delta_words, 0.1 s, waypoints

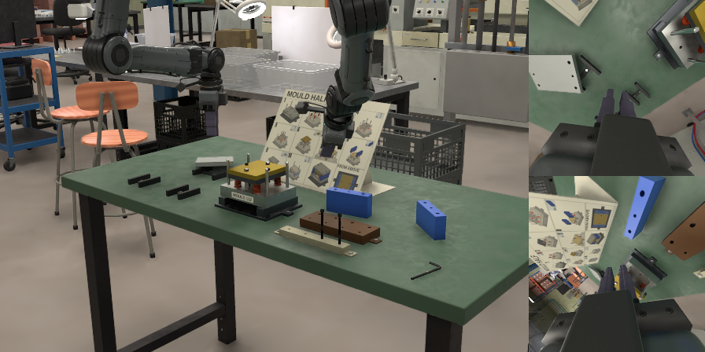R 148 440 1694, -13 74 66, -12 65 -75, 13. L -161 452 1979, 0 100 0, -15 0 -99, 14. Base. Camera 622, -1 29 96, 100 2 0

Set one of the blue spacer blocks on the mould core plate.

R right 8 down 3 away 4 ccw 4 tipright 6 L right 0 tipaway 0 B500500500
